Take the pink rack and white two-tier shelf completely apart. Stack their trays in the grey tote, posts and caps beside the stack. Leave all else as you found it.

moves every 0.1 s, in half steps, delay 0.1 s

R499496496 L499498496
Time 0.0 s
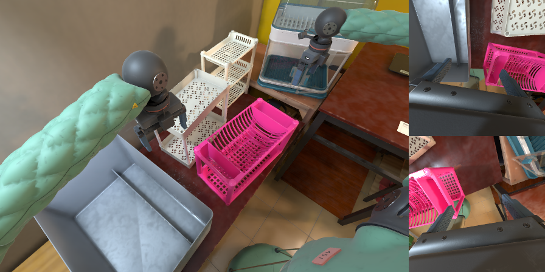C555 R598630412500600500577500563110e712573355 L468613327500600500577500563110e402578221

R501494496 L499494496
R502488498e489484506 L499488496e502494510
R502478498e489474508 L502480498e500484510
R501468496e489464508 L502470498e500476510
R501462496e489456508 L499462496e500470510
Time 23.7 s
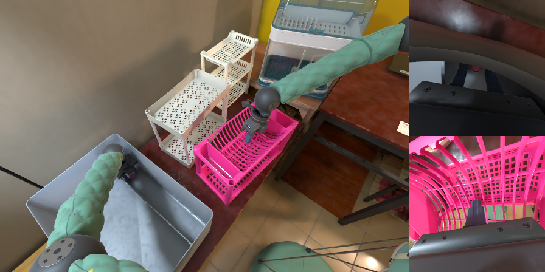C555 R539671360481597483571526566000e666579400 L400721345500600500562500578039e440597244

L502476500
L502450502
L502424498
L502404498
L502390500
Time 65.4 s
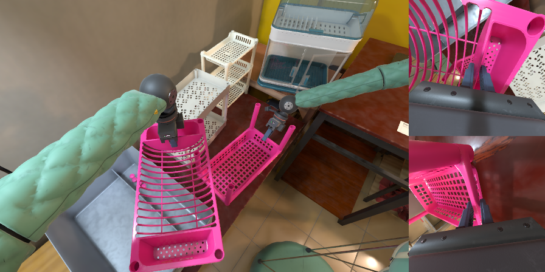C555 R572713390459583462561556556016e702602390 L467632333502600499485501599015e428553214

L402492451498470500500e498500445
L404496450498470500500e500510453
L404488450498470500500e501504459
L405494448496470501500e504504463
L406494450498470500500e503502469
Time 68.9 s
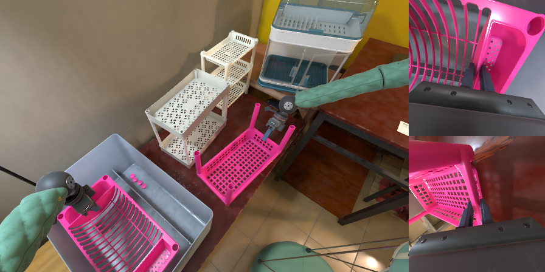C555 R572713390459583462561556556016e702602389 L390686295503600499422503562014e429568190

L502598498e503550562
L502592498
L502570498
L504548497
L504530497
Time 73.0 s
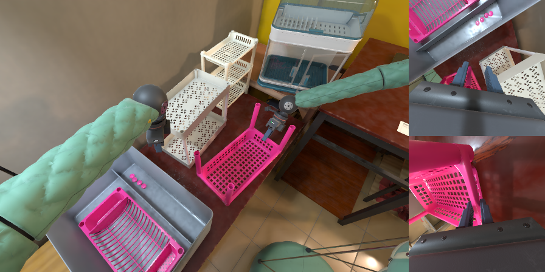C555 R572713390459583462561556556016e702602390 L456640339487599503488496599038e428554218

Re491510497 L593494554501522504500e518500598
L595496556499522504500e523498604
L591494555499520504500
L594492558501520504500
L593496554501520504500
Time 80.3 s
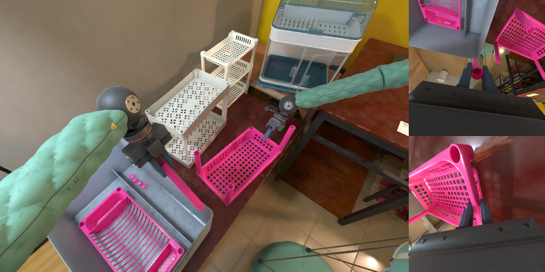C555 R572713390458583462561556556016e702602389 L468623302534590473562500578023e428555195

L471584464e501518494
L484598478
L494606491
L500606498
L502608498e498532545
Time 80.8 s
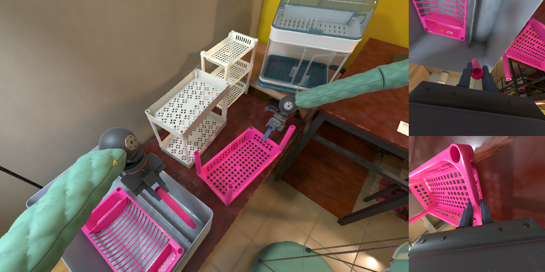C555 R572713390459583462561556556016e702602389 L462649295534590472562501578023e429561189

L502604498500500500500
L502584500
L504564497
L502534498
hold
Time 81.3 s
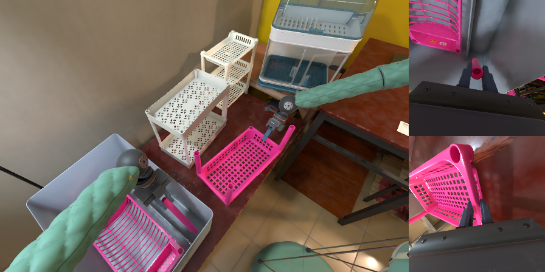C555 R572713390459583462561556556016e702602390 L461672295534590472562501578023e428569195

L504496499
hold
hold
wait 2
R504498499 L505498503
hold
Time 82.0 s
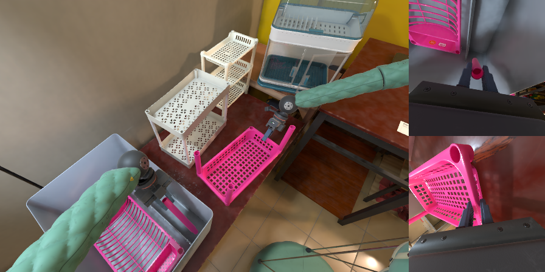C555 R572713390459583462561556556016e702602390 L462673295534590472562500578023e428570196

L504496501
R502498500
hold
R502498500500502500508 L502500498500500500508
L502518498
L500540500
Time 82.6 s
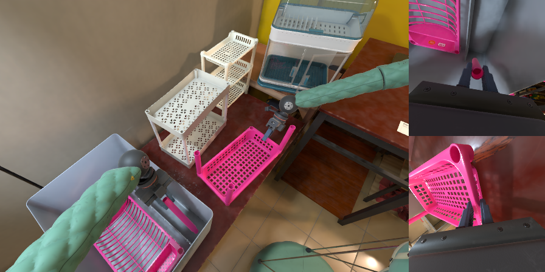C555 R572713390459583462561556556016e702602389 L462673295534590472562500578023e428570196

L497560505
L491574508502500502500e504532544
L482576513e505532550
L473570521503500506500e505532552
L466564528511500514500e504526546
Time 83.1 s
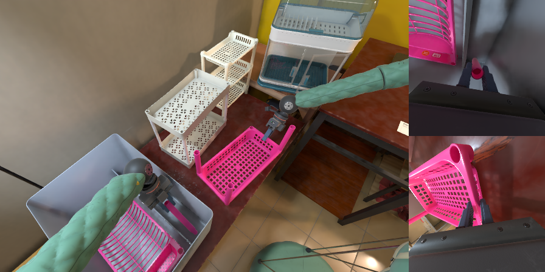C555 R572713391458583462562556555017e702601389 L459690297534590473562500578023e429576203

L461560531519500525508
L465560531524500530500
L466566528526500530500
L473566521525500528500
L479564518523500528500
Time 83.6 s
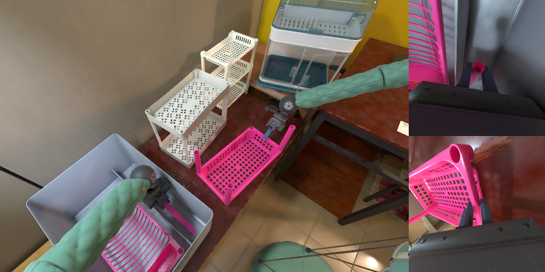C555 R572713390458583463562556555017e702602389 L449709305516598487562501578024e430582209

L488554512516500522500
L493540507511500514500
L498522502
hold
L500496500502500502500
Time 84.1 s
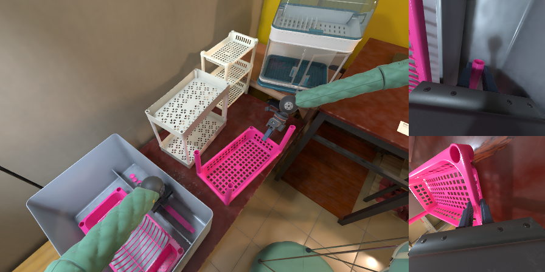C555 R573713390458583463562556555017e702602389 L445723308500600499562501578024e431587211

hold
hold
R502498498500500500490 L502496500500500500515
hold
hold
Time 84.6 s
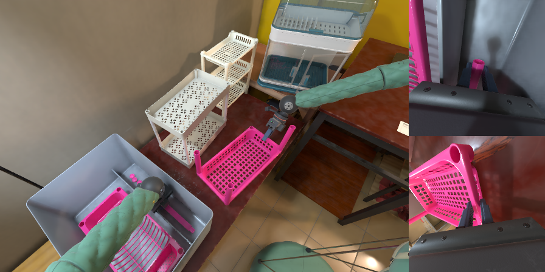C555 R573713390458583463562556555017e702602389 L445723308499600500562500578025e431587210

R502498500
L502492498
L502474498
L502452500e496480501
L504424499e493466493
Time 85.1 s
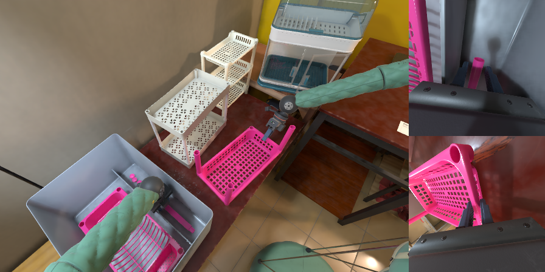C555 R572713390458583462562556555016e702602389 L445721308499600500562500578038e431586209

L504402499
L504390499
L504388499
L502388500
L502388500e496462480
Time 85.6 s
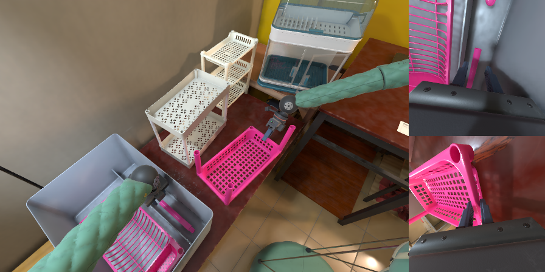C555 R572713390458583463562556555016e702602389 L445696308499600500562500578038e429575200

L504390499e497464484
L504386501e498464486
L513390504500500502500e498470490
L524394508501500504500e498472502
L544402519503500504500e497474517
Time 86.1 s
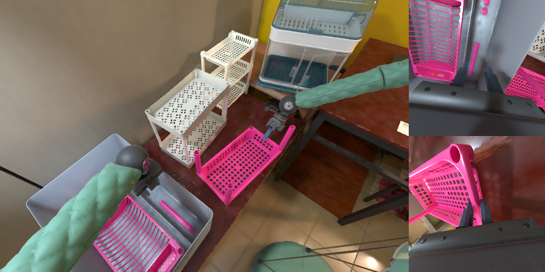C555 R572713390458583463562556555016e702602389 L446666309499600501562500578038e429565191

L562412528503500504500
L577432533503500504500
L588448539503500504500
L598468539503500504500
L601480541503500504500e500500589
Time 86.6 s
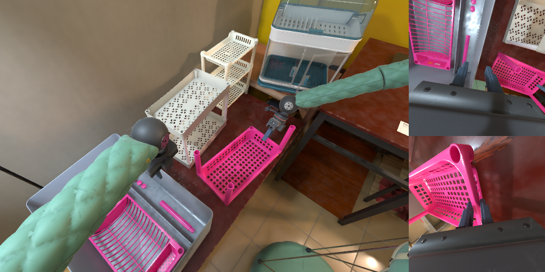C555 R573713390459583463562556555016e702602390 L463645316495600503562501578038e428559198

L603490543505500503500e503498599
L601498541505500503500
L603502543503500504500
L605504542503500504500
L601506541505502505500
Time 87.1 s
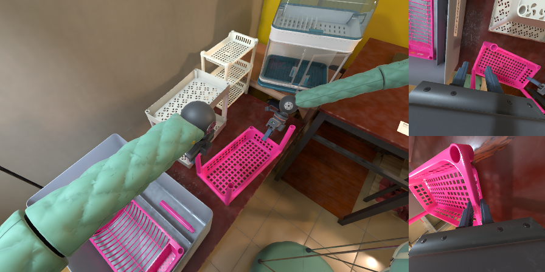C555 R572713391459583463562556555016e702602389 L490643328491599506562501578038e429560221

L599506541e526512611
L601504541503500504500e533508618
L603504543505500503500
L598506539505500503500
L600506539503500504500
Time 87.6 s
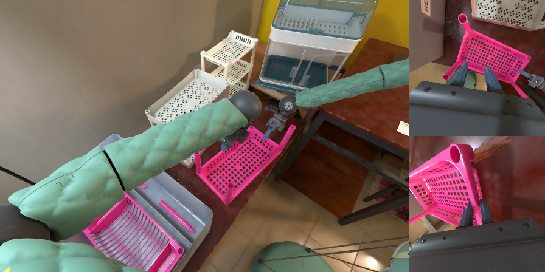C555 R573713391459583463562556555016e702601390 L517645341487599510562501578038e436562250

L599504541505500505500
L599504541e559516605
L598506539505500503500e565516602
L598506539505500503500e568518598
L601506541505500503500e574518596
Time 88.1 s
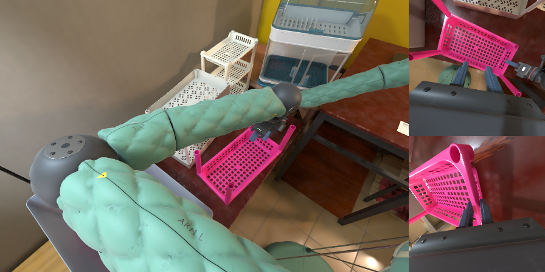C555 R573713391459583463562556555016e702601390 L544648352483598513562501578038e450566279

L596506540503500504500
L596508540503500504500
L596512540505500503500
L598516539505502503500
L594522538
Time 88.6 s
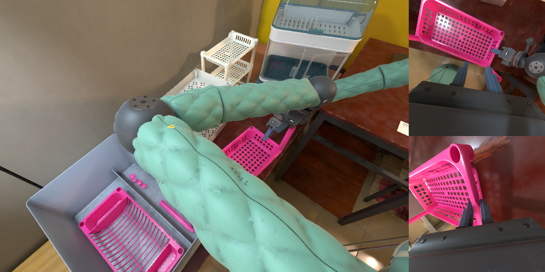C555 R573713391459583463562556555016e702601390 L571651365479597515562501579038e472571304

L573532534502500502500
L551542525
L523550514
L501554504
L492550501
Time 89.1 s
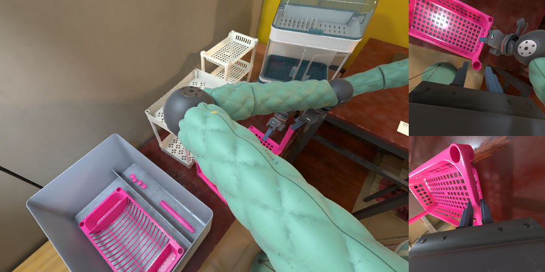C555 R573713391459583463562556555016e702601390 L589661373478596516562501578038e489578316

L494542499
L498522500
L500506498
hold
hold
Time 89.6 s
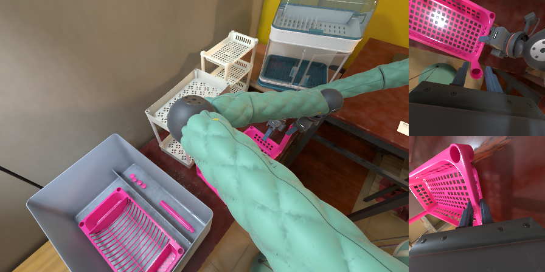C555 R573713391458583462562556555016e702601390 L588671374478596517562501578038e490583315

hold
hold
L497498496
L497498494
hold
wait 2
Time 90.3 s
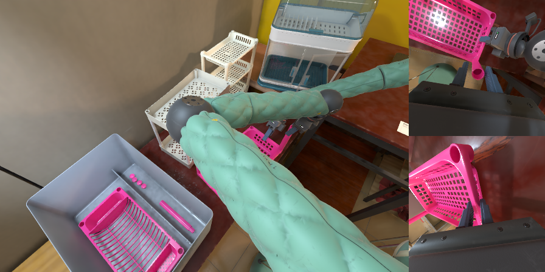C555 R573713391458583462562556555016e702601390 L588671374478596517562501578038e489583315

L501498496500500500462
hold
L501498496
L502494498
L499486496
L499474496
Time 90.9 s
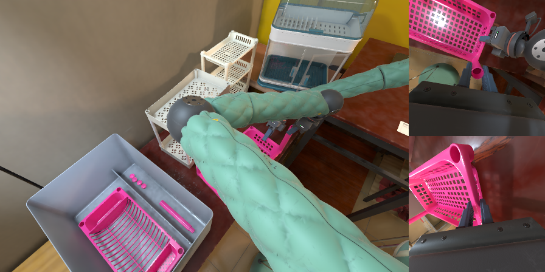C555 R573713390458583462562556555016e702601390 L588671374478596517562501578023e489583315

L501462496
L499458496
L495446495
L484430489500500498500
L463426472496500491500
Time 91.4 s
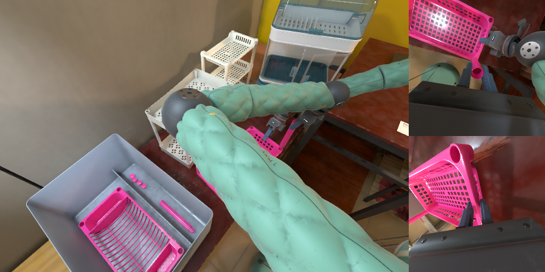C555 R573713391458583462562556555016e702601390 L587660373478596517562500578023e488578315

L440428458491500485500
L424438449489502484500
L417448444489502482500
L416458440486500480500
L418464441486500480500
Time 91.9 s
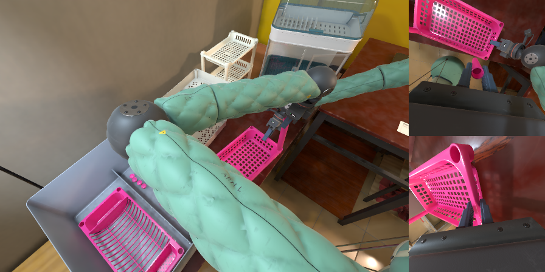C555 R573713391458583462562556555016e702602390 L570643361493599509563497578023e467570299

L414468440489500482500
L414472440489502482500
L412474439486502480500
L412474439486500480500
L412474441489500482500
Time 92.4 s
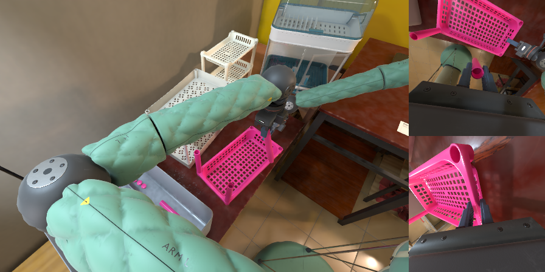C555 R573713391458583462562556555016e702602389 L546636345511599497563495577023e445570270

L414474440489502482500e454498392
L414474440489502482500e461496393
L412472439487502482500e467498396
L412474439487502482500e474500401
L410472441488500480500e478494400
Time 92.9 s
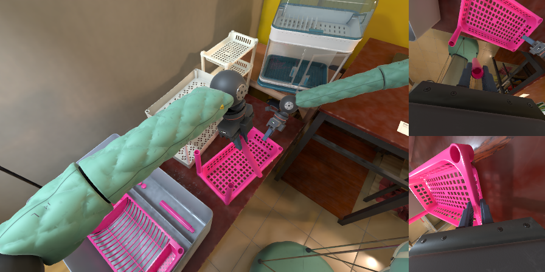C555 R573713391458583462562556555016e702602389 L522629329528595487563492577023e432569238

L412472441489500484500e483494407
L412472441492500487500e488492413
L413474442495502493500e491488418
L409474443e496490423
L411476445e499492427
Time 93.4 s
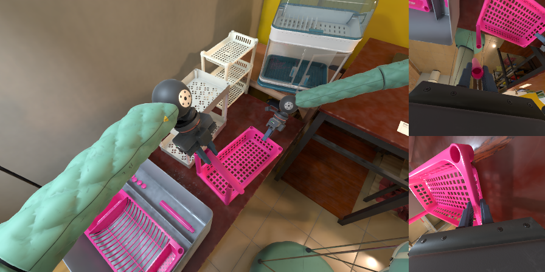C555 R573713390458583462562556555016e702602389 L498622313540590480562489578023e428565209

L411480445e502490431
L411488445e504492434
L409496445e506490440
L413514446
L420532451
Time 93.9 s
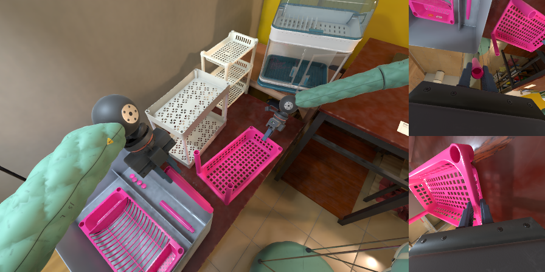C555 R572713390458583462562556555016e702601389 L472620298540590480562490578023e429562186

L434554463
L451576474
L476590488
L491600497
L503606504e496530533
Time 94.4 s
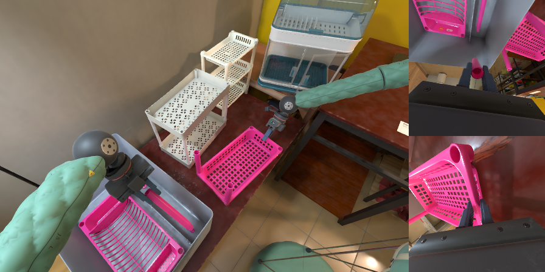C555 R572713390459583462562556555016e702602389 L458640290540589480562490577023e431565176

L507604507e495528541
L510602508e496532543
L509596506e497536541
L509578504e499534539
L507552505e499526531
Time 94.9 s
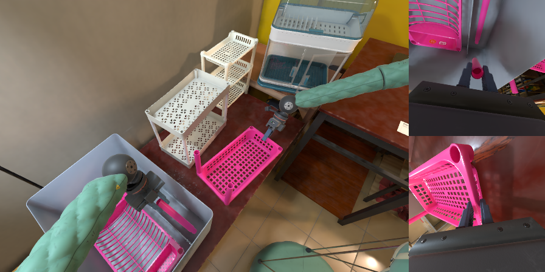C555 R572713390459583462562556555016e702602389 L459668292540589479562490578023e430573184

L504526501e499514527
L504506499
hold
hold
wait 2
L504496501
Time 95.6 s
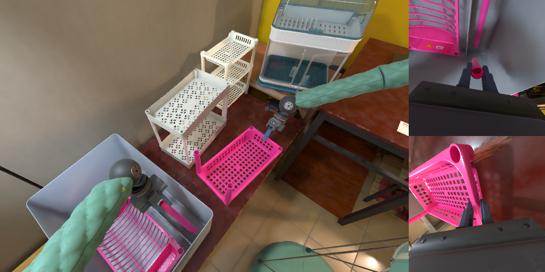C555 R572713390459583463562556555016e702602389 L460674293539590480562490578023e430576186

L507496503
hold
hold
L502496498
R502498500500500502508 L502496498500500500508
L497510505
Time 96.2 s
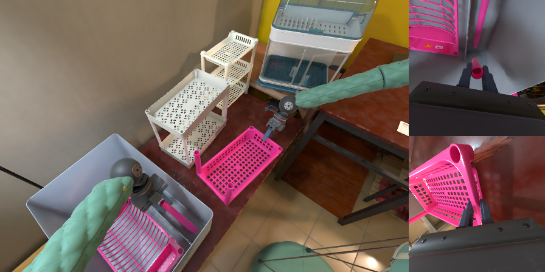C555 R572713390459583462562556555016e702602389 L460674293539590480562490578023e430576187

L488530514
L478548526500498500500
R502498500500500500500 L471558534
L466562537
L464560539503500504500
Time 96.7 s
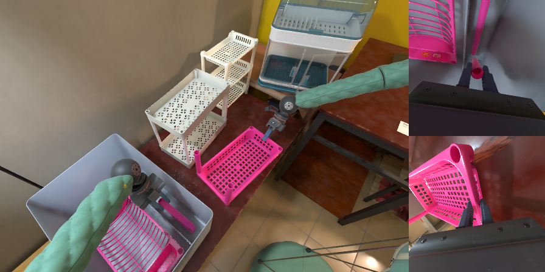C555 R573713391458583462561556555017e702602389 L455684298540589480562490578023e430581194

L464556539510498512500
R502498498 L468556534518498521500
L471560532523496528508e504518522
L475566529524496530500e504518524
L478570526524496532500
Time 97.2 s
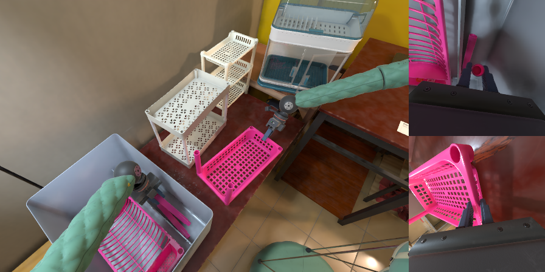C555 R572713390458583462561556555017e702602389 L446701308529595490561489578024e431587202

L485566521523496528500
L493558516518498523500
L496546511513498516500
L499526504508500509500
L502506500
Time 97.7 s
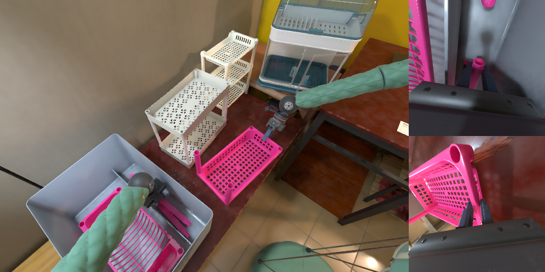C555 R572713390458583462561556555017e702602389 L441718314508599507562490578024e433593204

hold
hold
R502498500500500500523 L504502497500498500515
hold
hold
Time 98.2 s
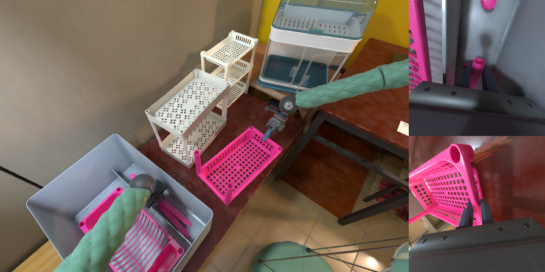C555 R572713390458583462561556555017e702602389 L441719314506599508562490578025e433593204

hold
hold
hold
R504490501 L503494495
R512476508 L503474495
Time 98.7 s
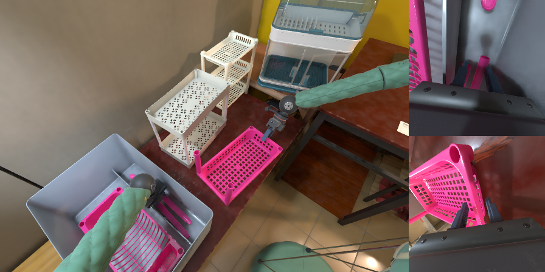C555 R573713391458583462561556555040e702602389 L441719314506599508562490578038e433593204

R519460513 L499446494
R519448515 L497414492
R505446503502500500500 L498396490
R474452480505500495500e469476518 L496388491
R444462461506500491500e437478525 L494390491e492456479
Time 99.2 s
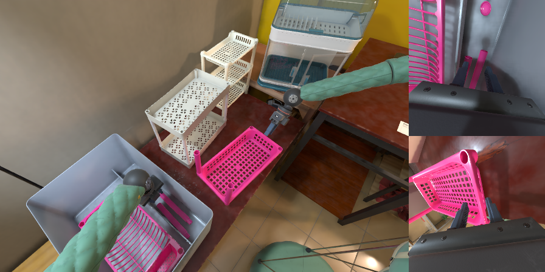C555 R575703393458583463562556556040e707596390 L440702312506599508561490578038e431586196

R426470450508500490500e417482527 L494390491
R421476445510500488500 L497392492500500502500
R420478441512500488500 L503390495501500506500
R422480439512500488500e396490519 L515390503501500508500
R424486440510500488500e389494514 L531398515504500509500
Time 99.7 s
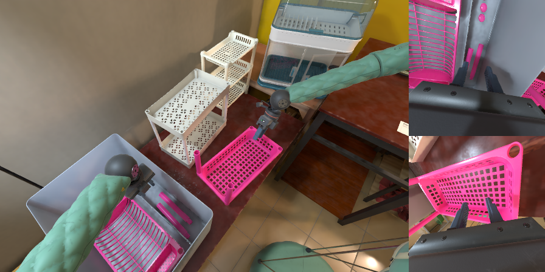C555 R556695380467590471567544560040e688590396 L439673311504599509562490578038e430574186

R420490441510500490500e384496509 L550412530504500511500
R420498441510500490500e381500503 L569434543504500513500
R423510445510500488500 L582458552504500513500
R427528446510500488500 L591478557504500513500
R444540457508500490500 L589492557504498511500e499518596
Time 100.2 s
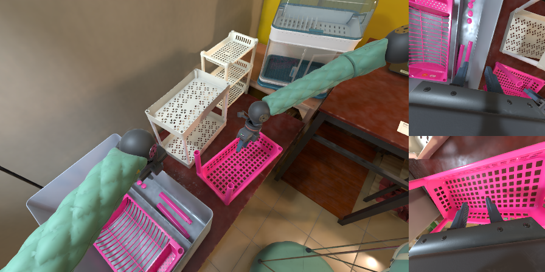C555 R534695364477595480571530564040e659588398 L453653320493599513563494578038e429570192

R466540469505500495500 L591500557504498511500e502518603
R485532482 L596502558504500513500e505518609
R499514494 L591504555504500513500
L584502552504500509500
L566502539501500506500
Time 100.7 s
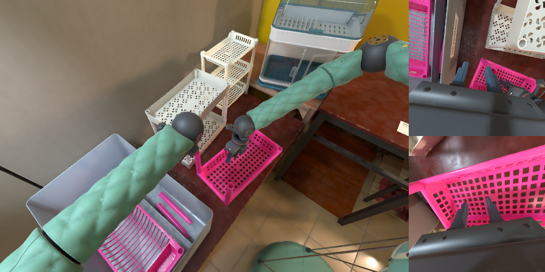C555 R524705357482597484572524565040e644594395 L477653336481597517562499578038e429574218

R502498498 L543502525
L518500509
hold
R502496498
hold
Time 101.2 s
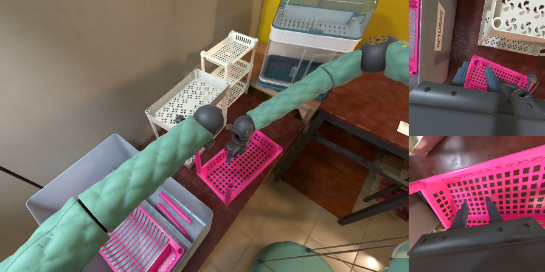C555 R524704357482597484572524565040e644594395 L486654342479596517562500578038e431577228

hold
hold
R504498501 L504498501
L504498499
hold
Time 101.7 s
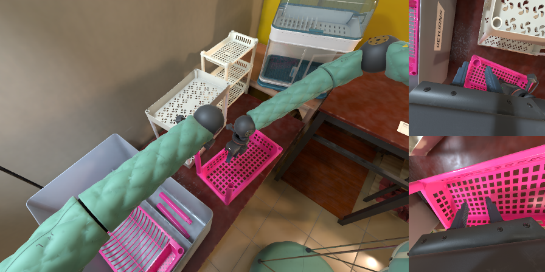C555 R525704357482597484572525565040e644594395 L487654342479596517562500578038e431577229

hold
hold
R499512496502498500460
R495530493e474522488
R490550488e466536482
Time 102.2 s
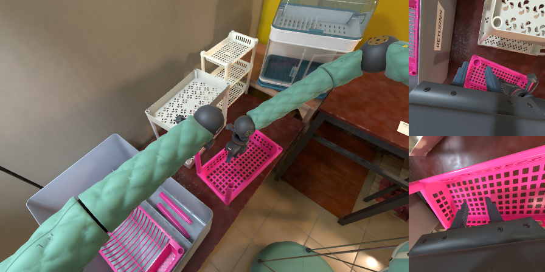C555 R524705357482597484572524565040e644594394 L487654342479596517562500578038e431577228

R490564488e468548477 L502500500
R489566486e467550475 L502518502
R492554489e474542478 L500538502
R495540493e478534482 L499548504
R499530496 L497550505500502502500
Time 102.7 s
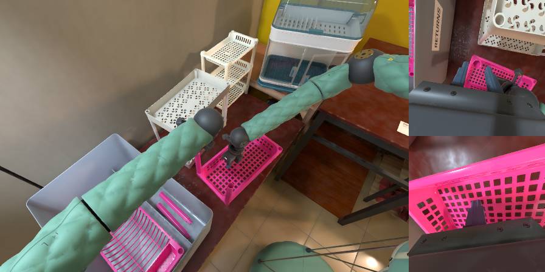C555 R521721354482597484572524566000e637604390 L486659343479596517562500578038e432579229

R502526498 L497548505
R502526498 L498540502
R504526497 L498526500
hold
R504526497
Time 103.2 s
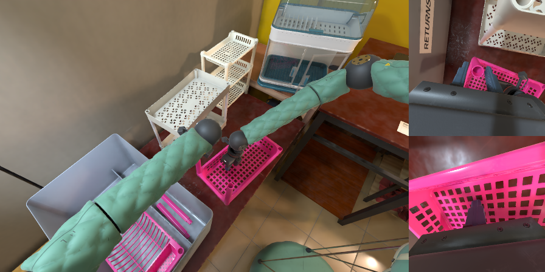C555 R521725353482597484572524565000e636607388 L485671343478596517563500578038e433584231

hold
L502496502
hold
hold
L500494500
hold
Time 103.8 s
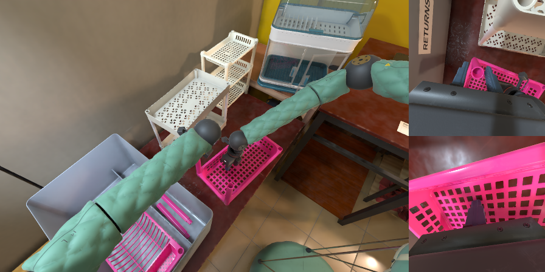C555 R521725353482597484572524565000e636607388 L485671344478596517563500578038e433585231

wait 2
L502496502500500500462
L500496502
hold
L500496500
L500486500
